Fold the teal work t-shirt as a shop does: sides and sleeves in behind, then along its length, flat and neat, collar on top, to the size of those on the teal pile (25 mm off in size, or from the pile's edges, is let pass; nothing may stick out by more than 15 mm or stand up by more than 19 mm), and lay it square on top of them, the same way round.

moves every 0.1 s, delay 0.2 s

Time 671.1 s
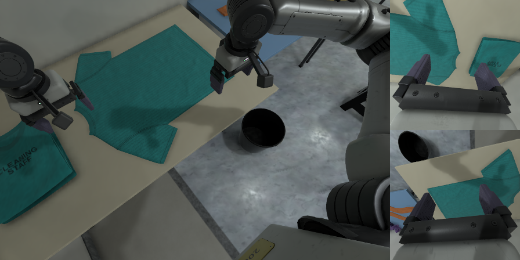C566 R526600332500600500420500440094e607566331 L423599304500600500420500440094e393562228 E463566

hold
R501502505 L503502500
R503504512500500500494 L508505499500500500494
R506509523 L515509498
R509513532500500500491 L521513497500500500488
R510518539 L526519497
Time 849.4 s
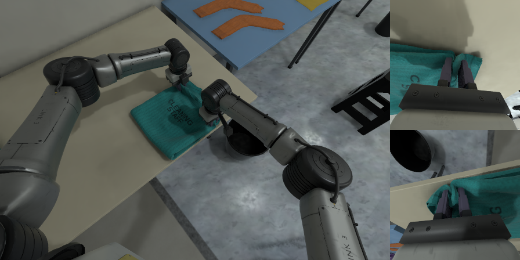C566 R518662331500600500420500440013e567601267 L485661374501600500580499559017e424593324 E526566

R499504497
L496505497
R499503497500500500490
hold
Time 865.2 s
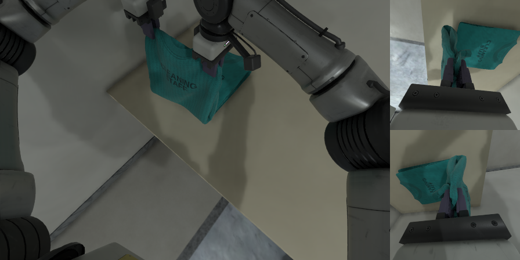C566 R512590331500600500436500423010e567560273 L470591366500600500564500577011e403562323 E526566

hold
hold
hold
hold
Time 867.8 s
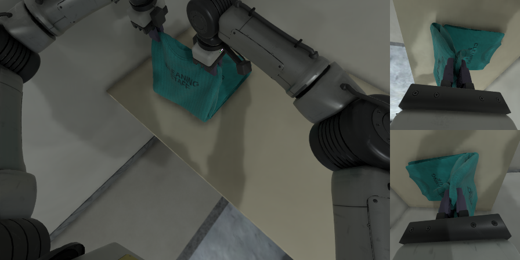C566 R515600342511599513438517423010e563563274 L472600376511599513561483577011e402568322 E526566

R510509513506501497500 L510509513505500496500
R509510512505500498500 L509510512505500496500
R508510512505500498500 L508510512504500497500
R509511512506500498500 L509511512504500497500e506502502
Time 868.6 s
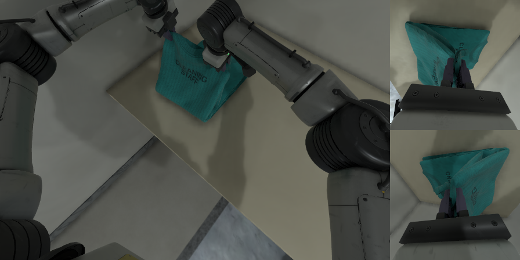C566 R523609353518594528440533427009e563567274 L481609387520595525559468574010e408572324 E526566

R508513510506500498500e501506500 L508513510504500496500e503506500
R507512509505500498500 L507512509504499497500e505509501
R506511508504500499500 L506511508504499498500
R504509506503500499500 L504510506502500498500
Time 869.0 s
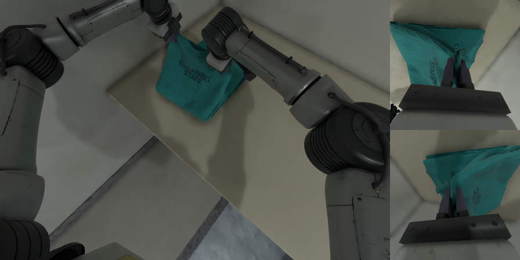C566 R526614357520592535441539429009e563569274 L484614391525592530557461572010e410575325 E526566

R503506504503500499500 L503506504502500498500
R501503502
hold
R500500500500501500500
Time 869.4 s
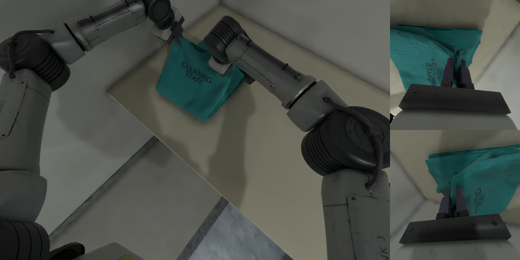C566 R528618360521590539442543431009e563571274 L486618394527590534556457571010e411578325 E526566

hold
hold
hold
hold
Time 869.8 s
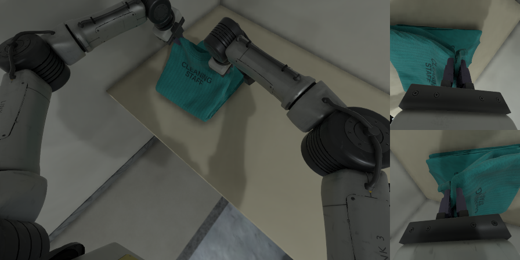C566 R528618360521590539441544432009e563571274 L486618394527590534556456571010e411578325 E526566

L500500501
hold
hold
hold
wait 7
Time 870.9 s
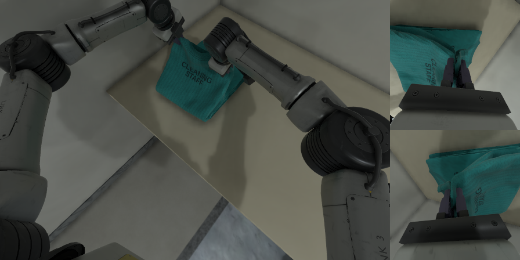C566 R528618360521590539441544432009e563571274 L486618394527590534556456571010e411578325 E526566

L500499500
R500499500
Re501501500 Le500502500
Re501503500 Le499504500
Re501505500 Le500506501
Re501505500 L500499500e500507501
Re501506500 Le500508501
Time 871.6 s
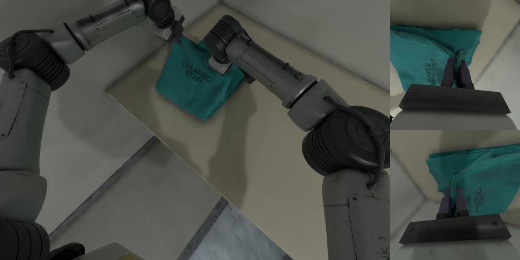C566 R528616360521590539441544432009e563570274 L486616394527590535556456571010e411576325 E526566

Re501507500 Le500510501
R501499500e501509500 Le501511501
Re500508500 Le501510501
Re500509500 Le501512501
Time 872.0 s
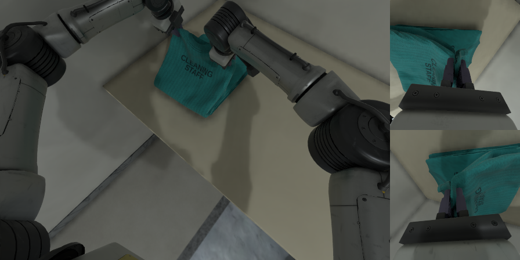C566 R528608360521590539441544432009e564565274 L486608394527590534556456571010e411573325 E526566

Re499509500 Le501512501
Re499509500 Le501511501
Re498508500 Le501510501
Re498509499 Le502511501
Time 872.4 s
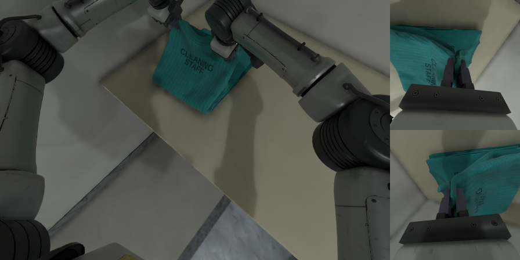C566 R528601360521590539441544432009e564561274 L486601394527590534556456571010e412570325 E526566

Re498510499 Le502512501
Re497510499 Le503512501
Re497510499 Le503512500
Re496511499 Le503512500
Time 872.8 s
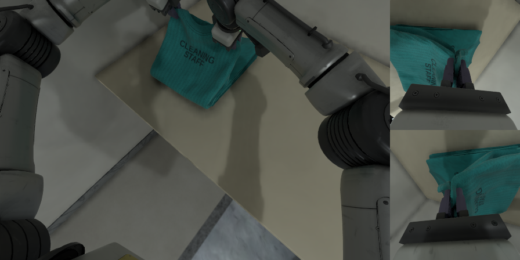C566 R528592360521590539441544432009e563557274 L486592394527590534556456571010e412566326 E526566

Re497509499 Le503510500
R499500500e497507499 Le502508500
Re498506500 L500500500
Re499504500 Le501505500
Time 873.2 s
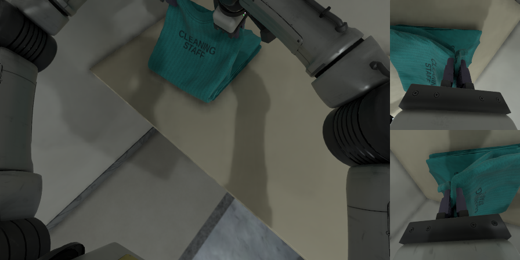C566 R528583360521590539441544432009e562552273 L486583394527590534556456571010e414562326 E526566

Re500502500 Le501504500
hold
hold
hold
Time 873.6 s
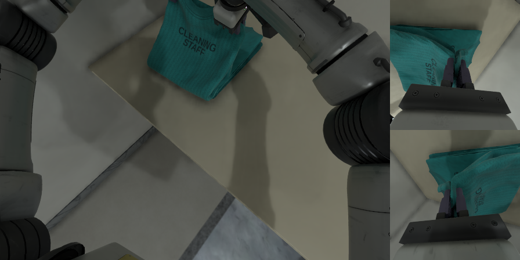C566 R528581360521590539441544432009e561551273 L486581394527590534556456571010e414561326 E526566

R501502502501500500500 L501502502
R503504504 L503503504501501499500
R505505506502500500500 L505505506502501499500
R506506508503500500500 L506506508502500499500
R508508510504500500500 L507508510502500498500
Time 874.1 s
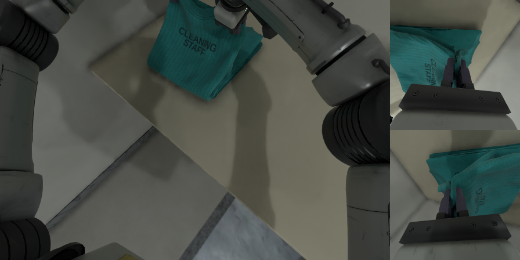C566 R529582361521589540441544432009e561552273 L487582395528589535556455570010e415562326 E526566

R508510511504501499500 L508509511503500497500
R508510511504501499500 L508510511503500498500
R507510510504500500500 L508510511503500498500
R508510510504500500500 L507510511503500498500
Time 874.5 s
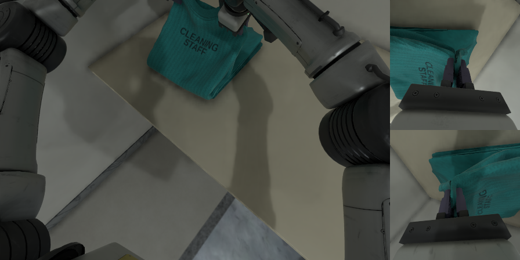C566 R532585365522587544441548435009e561554274 L490585399530588538555452568010e417564327 E526566

R508511510504501499500 L507510510503500498500
R507511511504501499500 L508511510503500498500
R507511510504500500500 L507511510503500498500
R508511510504500500500 L507511510503500498500
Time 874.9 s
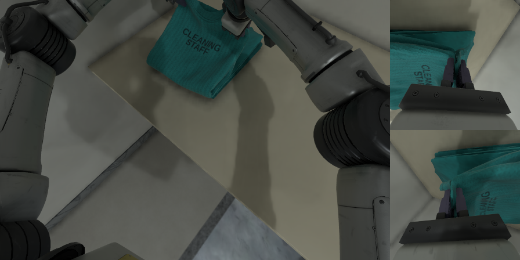C566 R535590369523584548441552438009e561558274 L493590403532585541554448567010e421566327 E526566

R508511509504500500500 L507511510503500498500
R507511509504501500500 L507511510503500498500
R507511509504501499500 L506511509503500498500
R506512509504500499500 L507511509503500498500
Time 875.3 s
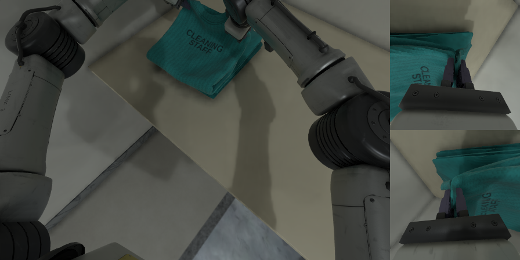C566 R538594373523582553441555441009e561561274 L496594407535583544552444564010e424569328 E526566

R506512509503500499500 L507512509502500498500
R507512509503501500500 L507512509502500498500
R506512509503501500500 L506512509503500498500
R506512508504501499500 L506513508503500498500
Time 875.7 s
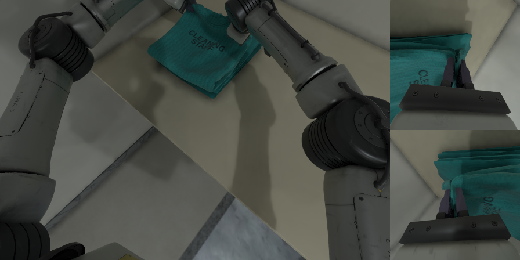C566 R541599377524579556441558444009e560564275 L499599411537581546551441563010e428572328 E526566

R505513508 L505514508502500498500
R506514508503500499500 L505513508502499498500
R506513508503501499500 L506513508503499498500
R505512507504501499500 L505512507503500498500
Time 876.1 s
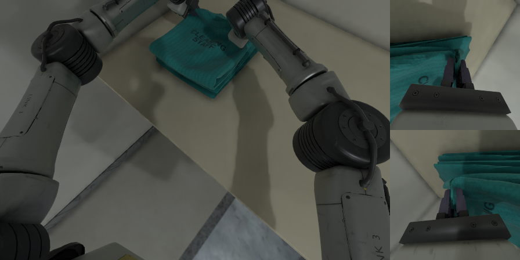C566 R543605380525577559440560447009e558568275 L501605414539578548549438561010e431575328 E526566

R504511505 L504511506
R504509504502500500500 L503508504501500499500
R502505504 L503506503501500499500
R502503502 L501504502
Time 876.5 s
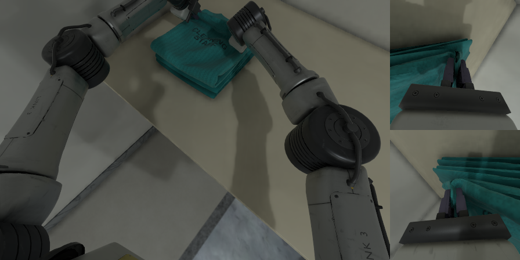C566 R545610383526574562441563450009e556572276 L503609417541576551548435559010e435578328 E526566

hold
hold
hold
hold
hold
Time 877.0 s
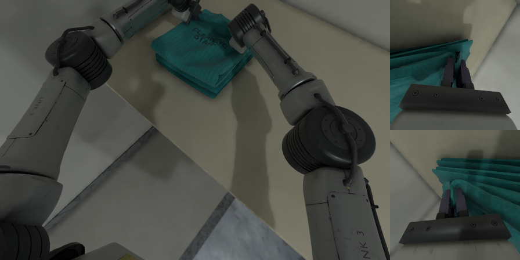C566 R546611383526574563441563450009e555573276 L503610417541575551547434559010e436579328 E526566

hold
hold
hold
hold
R500500500
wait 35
R501502500501501499500 L501503500
R502504500 L501505500
R503505500 L502506500
R503505500 L502506500
L501506500
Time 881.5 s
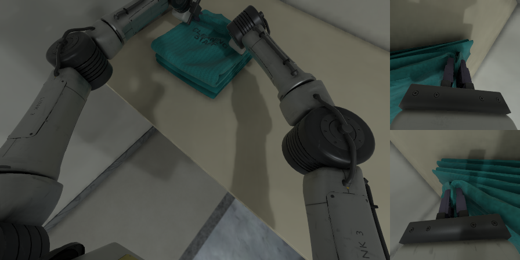C566 R546612383527573563441564451009e556573275 L504611417541575551547434559010e436579328 E526566

hold
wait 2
R500500499 L500501499500500500500
hold
hold
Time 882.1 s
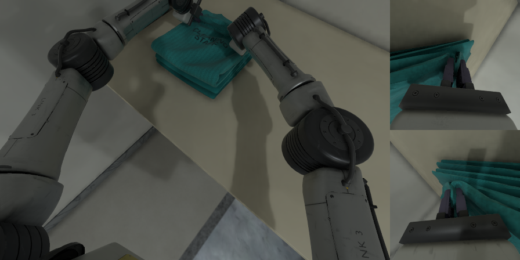C566 R546612383527573563441564451009e556574275 L504612417542575551547434559010e436580327 E526566

hold
R501501500500500500510 L500502500500500500510
R500501500500500500506 L500502500500500500506
R500501499
hold
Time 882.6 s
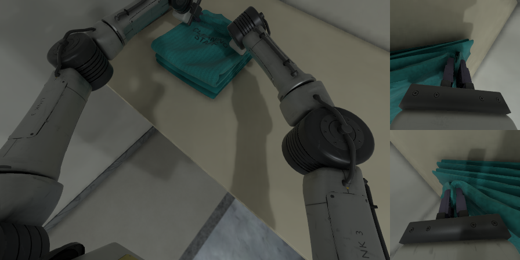C566 R546612383527573563441564451009e556574275 L504612417542575552547434558010e436580327 E526566

hold
R499503499
R499502499500500500506 L500502498500500501505
R501502500 L501501500
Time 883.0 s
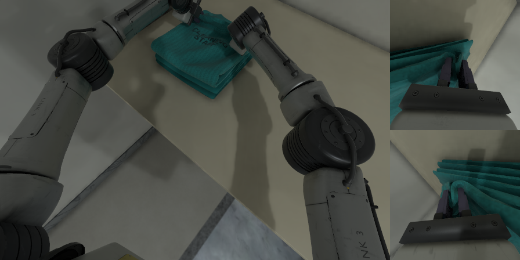C566 R546612383527573563441564451015e556573275 L504612417542575552546433558017e436580327 E526566

R502501500500500500513 L501502501499500501511
R502501501 L501502501
R503501501499500500514 L502500501500500501517
R501502500 L501501501
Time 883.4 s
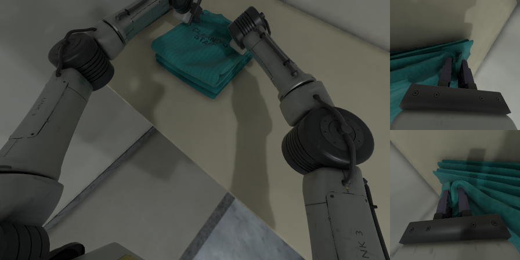C566 R547612384527573563441564452020e556573275 L504612417541575551547434559017e437580327 E526566

R501503499499500500507 L500502499500500501507
R501502500500500500500 L501501500
R501502500 L501502500
R501501499 L501501500
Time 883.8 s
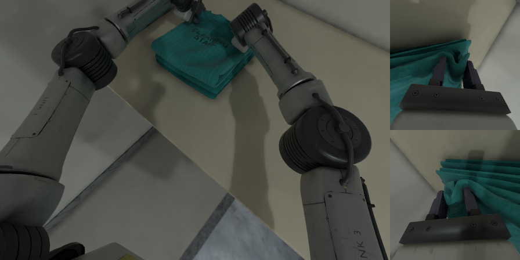C566 R548610385527573563441564451038e554573276 L505611418541575552547434558039e439579327 E526566

R502501501 L502500501
R502501501
hold
hold
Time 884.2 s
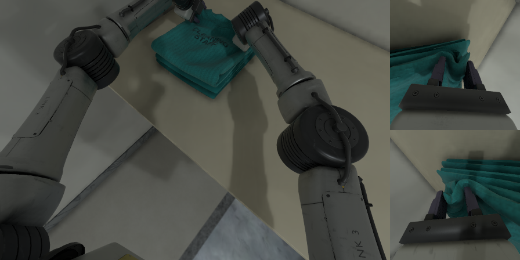C566 R549610385527573563441564451039e553573276 L506610419541575551548434559040e441578327 E526566

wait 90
R501498501500500500506 L502498501500500499506
R502495502500500500520 L503495503500500499520
R503491504 L503491504
R503487504501500500527 L504487504500500500527
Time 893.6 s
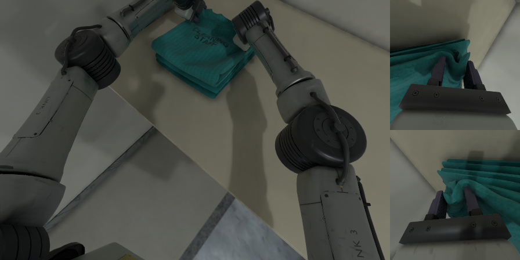C566 R549610385527573563441564451040e552572276 L506610419541575551547434559040e442578328 E526566

R502483503 L502483503
R501481501500500500523 L501482501500499500510
R499481499 L499481499
R497481498500500500506 L498480498500500500500
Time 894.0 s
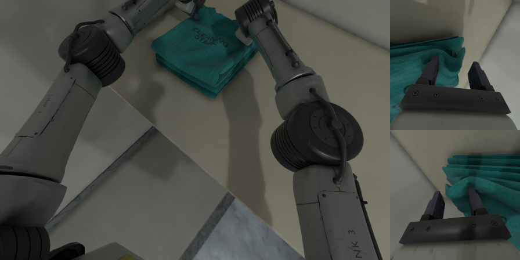C566 R550605387527573563440564451055e549570276 L507605421541575551547434559067e445575327 E526566

R498481497 L497481497
R498482496 L498482496
R498484494 L497484495
R497485492 L495485494
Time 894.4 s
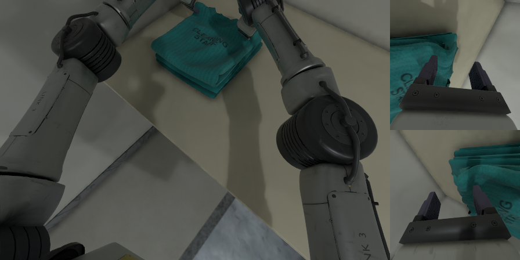C566 R549597386527573563440564451070e551566276 L506597420541575551547434559068e444571328 E526566

R498487490 L493487493
R497487488 L493487491
R498487485e523488495 L492488489
R498488483 L492488488
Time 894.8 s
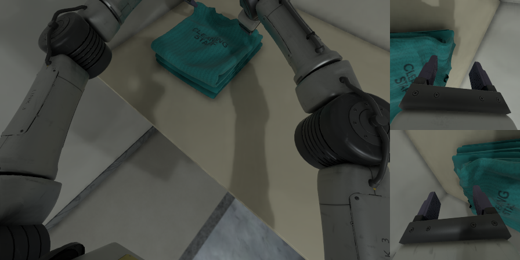C566 R548590383527573563441564451070e558563275 L505591418541575551547434559068e439569328 E526566

R498491483 L491490489e480495500
R497493484 L492492490e484494500
R498495488 L493495492
R499497491 L495497494
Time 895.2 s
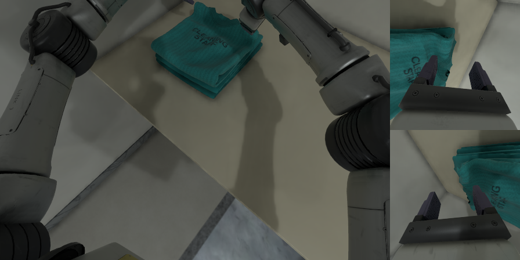C566 R547586376527573563441564451070e567559272 L501586413541575552547434559068e430568328 E526566

hold
L500499499
R500500500
hold
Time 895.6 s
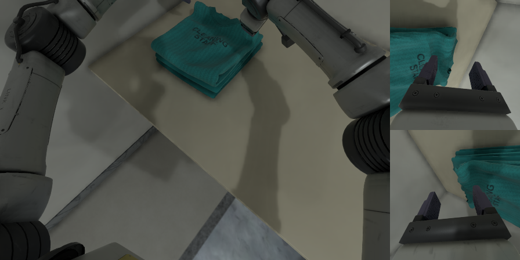C566 R547583372527573563441564451070e572557271 L499584410541575552547434559068e426567328 E526566

hold
R505501501501500499500
R512502502502501498500
R521504503502501498500
R526506504503501497500
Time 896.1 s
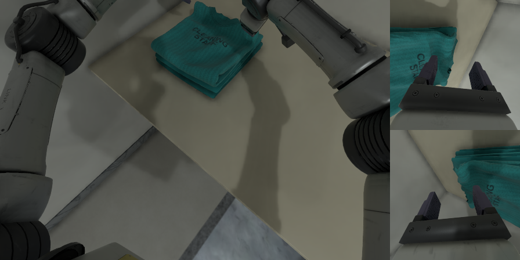C566 R547584372527572563441564452070e572557271 L499584410541575551547434559068e426567328 E526566

R530510506505501496500
R531513508506502496500
R528515510505502496500
R524516512504501497500
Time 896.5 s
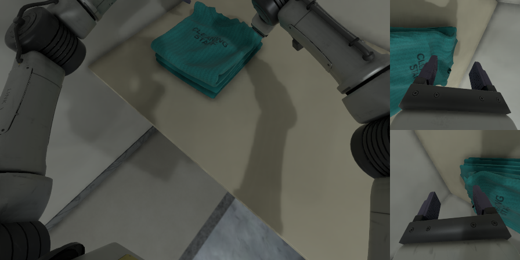C566 R557586374531568566443569456070e577559269 L499584410541575551547434559068e426567328 E526566

R520519513503500498500
R518522514
R515526514
R514529513
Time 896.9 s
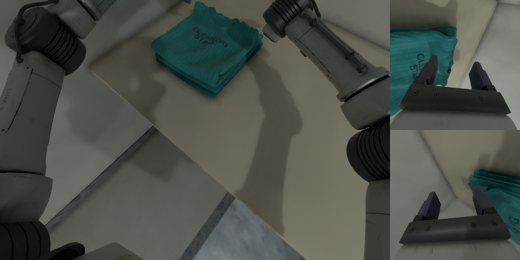C566 R568593379535563570445574461070e578565269 L499584410541575551547434559068e426567328 E526566

R511529511
R509527509
R507521507
R505515505
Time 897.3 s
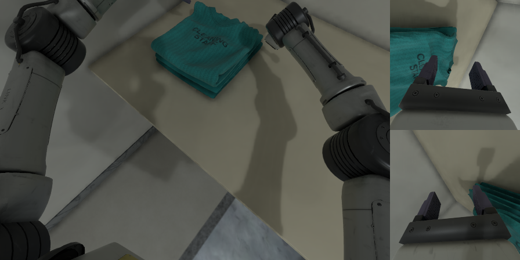C566 R574604384535562570446574461070e572572271 L499584410541575551547434559068e426567328 E526566

R502508503
hold
hold
R501500499
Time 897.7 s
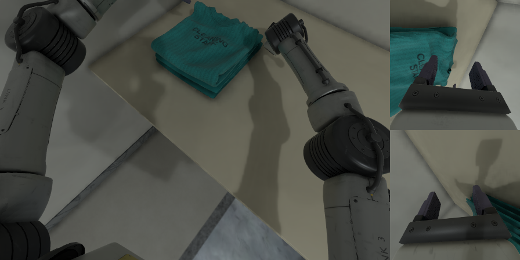C566 R576611386535562570446574461070e567576273 L499584410541575551547434559068e426567328 E526566

hold
hold
R500499500500498499500
R499499498500496498496
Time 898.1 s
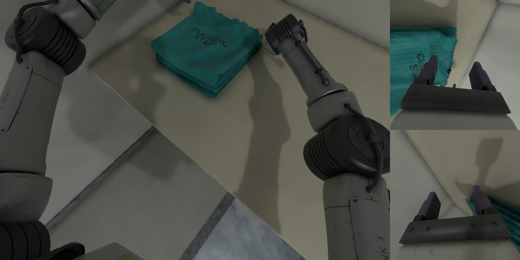C566 R576611386535562570446574461070e567576273 L499584410541575551547434559068e426567328 E526566

R499499496501492497500e521496493
R499499495502489497493
R499499494502486496500
R497499493502485495492
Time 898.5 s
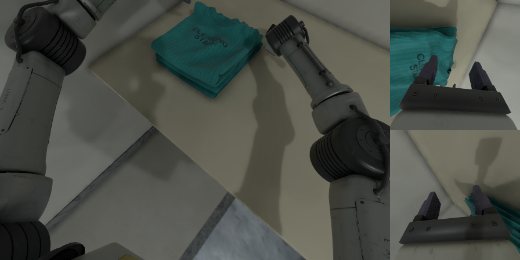C566 R576611385533561572450576459070e571576271 L499584410541575551547434559068e426567328 E526566

R496499492502484495500
R496499493502484495497
R496499493502483495500
R495499492502483495496
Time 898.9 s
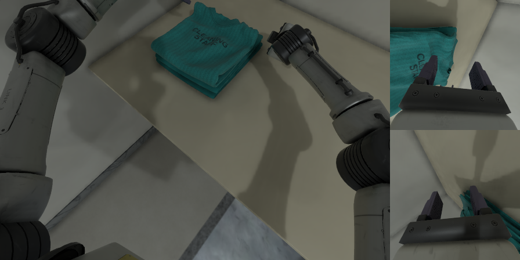C566 R575611383521557579465580452059e583575266 L499584410541575551547434559068e426567328 E526566

R495499491502484495500
R494499492503484495497
R494500492503484495500
R494500492502484495497
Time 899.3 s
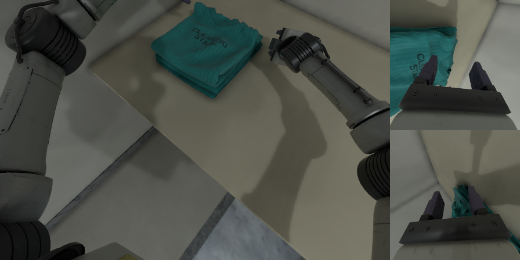C566 R573611379506554584483584448052e591575262 L499584410541575551547434559068e426567328 E526566

R493500491502484495500e511491493
R492500491502483495495
R492501491502483497500
R493500491503484499495
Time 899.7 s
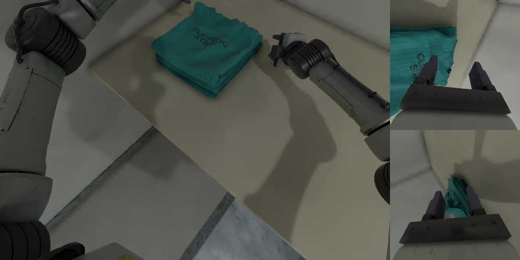C566 R570610376490551586501586449046e596573258 L499584410541575551547434559068e426567328 E526566

R491502491503484500500
R490502490503483501495
R489502490504483502500
R489503489504483502494
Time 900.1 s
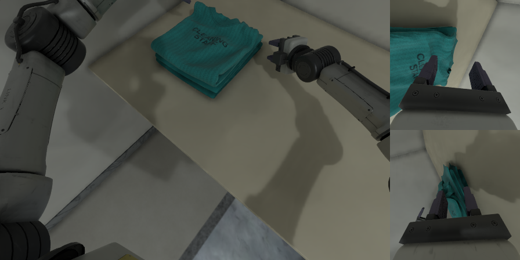C566 R567610372472548583515588454036e599574256 L499584410541575551547434559068e426567328 E526566

R489504489504483502500
R488504489504483502496
R489504490504484502500
R490503491504486502500
